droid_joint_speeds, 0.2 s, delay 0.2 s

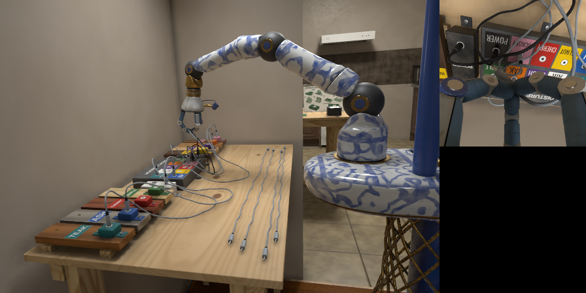R joints 20 51 4 55 0 68 -88, 666 -179 168, 12 2 -99, 33 94 6, 2, tips 0 -7 130, 9 4 133, -9 4 133. Torso joints 579. Base. Camera 248 988 395, 25 -94 -23, -97 -24 -6

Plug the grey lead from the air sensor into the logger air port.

[0.27, 0.02, 0.35, 0.14, 0.62, -0.25, 0.13, 1.00, 0.000, 0.000, 0.000, 0.000, 0.000, 0.000, 0.000, 0.000, 0.000, 0.000, 0.000, 0.000, 0.00]
